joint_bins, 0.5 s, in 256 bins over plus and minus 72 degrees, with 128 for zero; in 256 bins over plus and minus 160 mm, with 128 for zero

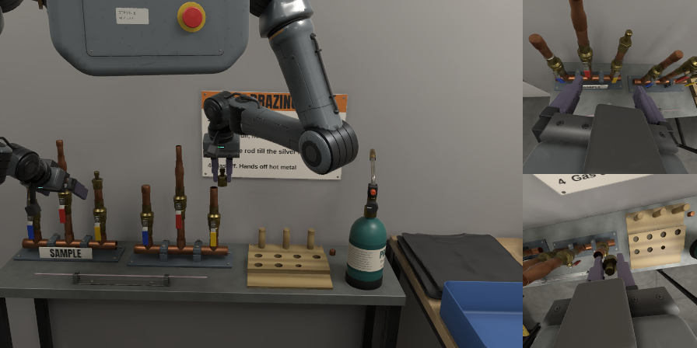R joints -26 17 -10 128 -12 -87 50, 312 -235 1028, 24 -10 -97, -35 -94 1, 26. L joints -29 29 -13 115 -17 -24 17, 375 172 1006, 67 -42 -62, -53 -85 0, 94. Torso joints 672. Base. Camera -934 153 1472, 88 -36 -32, -37 -93 3

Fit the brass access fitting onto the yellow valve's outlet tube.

135 126 124 127 128 122 130 1 128 128 128 128 128 128 128 255 128 128 128 128
